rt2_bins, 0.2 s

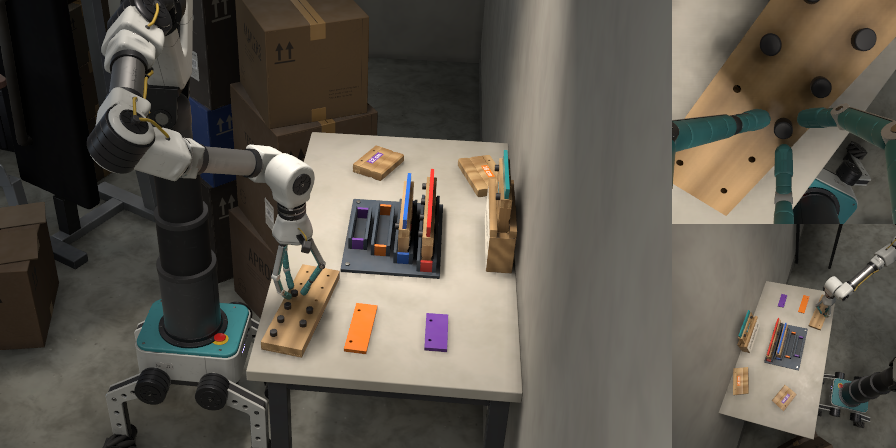R 372 -412 41, 0 0 -100, -100 -1 0, 26, tips 0 -20 199, 17 10 200, -17 9 200. Base. Camera 674 -2067 1381, -10 82 -57, 99 13 0

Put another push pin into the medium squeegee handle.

0 128 128 127 128 128 128 217 128 128 128 128 128 128 128 128 128 128 128 128
